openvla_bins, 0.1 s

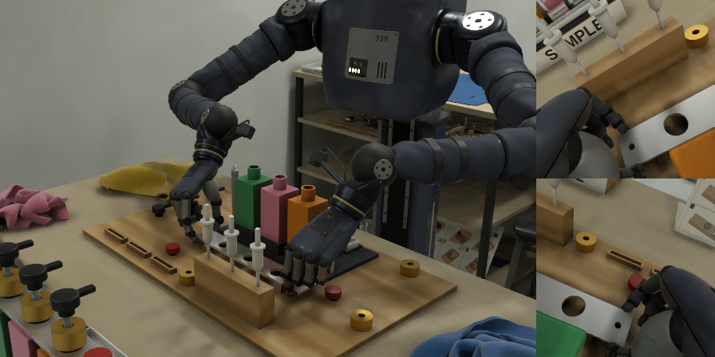R -119 102 1272, 23 97 8, -74 23 -63, 22, tips 15 21 124, 16 72 125, 6 44 72, -10 40 63, -21 40 57. L 56 171 1090, -12 88 46, 74 -24 63, 22, tips 15 -21 124, 15 -73 125, 6 -43 72, -10 -40 64, -21 -39 57. Base. Camera 1371, 0 -94 -35

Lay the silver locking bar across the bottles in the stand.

128 128 128 128 128 128 19 128 128 128 128 128 128 128 128 128 128 128 128 128 128 128 128 128 128 128 128 128 17 128 126 128 128 130 128 128 128 127 128 128 127 128 128 128 128 128 128
